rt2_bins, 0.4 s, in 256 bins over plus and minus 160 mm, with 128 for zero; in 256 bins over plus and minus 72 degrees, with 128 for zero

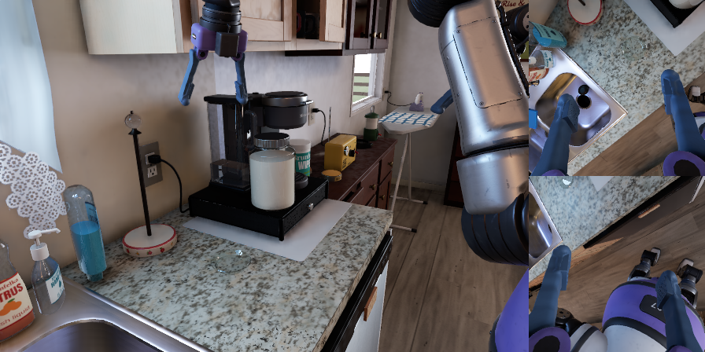R 364 82 351, 6 48 -87, -4 -87 -49, 100. L 422 577 416, 25 12 -96, 24 -97 -6, 97. Camera -247 649 496, 91 -23 -34, -25 -97 -2

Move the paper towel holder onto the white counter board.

0 153 157 69 157 125 125 76 170 157 70 133 113 140 51
